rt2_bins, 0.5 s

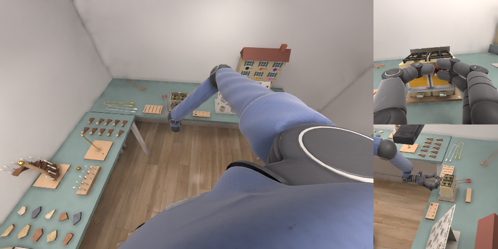R 896 -408 123, 82 -57 -1, -56 -81 -15, 3, tips 0 -14 159, 15 10 159, -15 13 161. Base. Camera 124 -43 935, 53 -29 -80, -49 -87 0

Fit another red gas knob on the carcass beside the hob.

0 130 125 128 128 128 128 255 128 128 128 128 128 128 128 128 128 128 128 128
